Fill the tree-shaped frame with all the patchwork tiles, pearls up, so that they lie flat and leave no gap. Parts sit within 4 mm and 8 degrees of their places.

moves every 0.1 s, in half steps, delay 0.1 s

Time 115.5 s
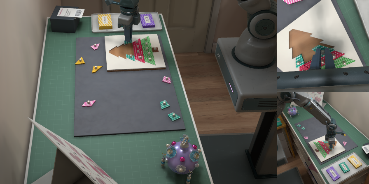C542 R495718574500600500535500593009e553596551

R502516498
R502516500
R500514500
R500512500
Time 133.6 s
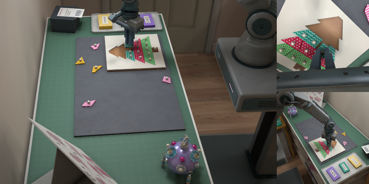C542 R496717567500600500423500564009e557595559

R500512500
R502516500
R500518500
R500514500
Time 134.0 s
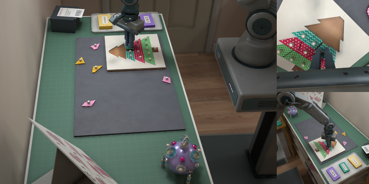C542 R496721567500600500423500564009e555597560

R500510500
R500508500
R500506500
hold
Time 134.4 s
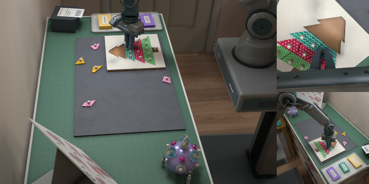C542 R496722567500600500423500564009e554598560

hold
R500500500
hold
R500500500500500500511
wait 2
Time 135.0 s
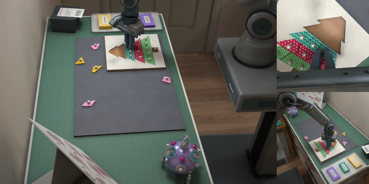C542 R496723567500600500423500564020e554598560

hold
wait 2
R500494500
R500486500502500498500
R498476500
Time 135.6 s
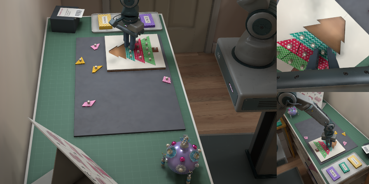C542 R496721567500600500423500564020e555597559

R492472501500500500505
R476474503
R458476505
R433484508
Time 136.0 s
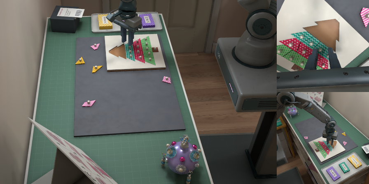C542 R490715568500600500423500564025e555597559

R411492511
R397502515
R395506513
R413510511
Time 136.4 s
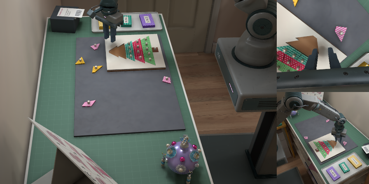C542 R471715570501600500423501564025e544609561

R436512508
R463510507
R480508502
R492504501
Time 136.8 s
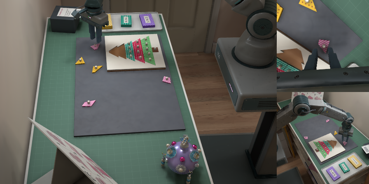C542 R461717572500600500423500564025e538617561

hold
R500500500
hold
R500502500
R500514500
R500526500
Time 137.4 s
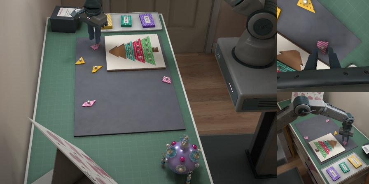C542 R461718572500600500423500564025e538618562

R500528500
R500524500
R500516500
R500512500
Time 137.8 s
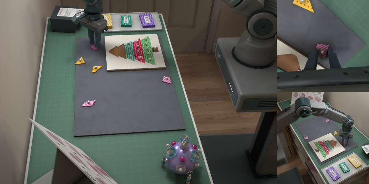C542 R461724572500600500423500564025e536620562

hold
hold
R500500500500500500482
hold
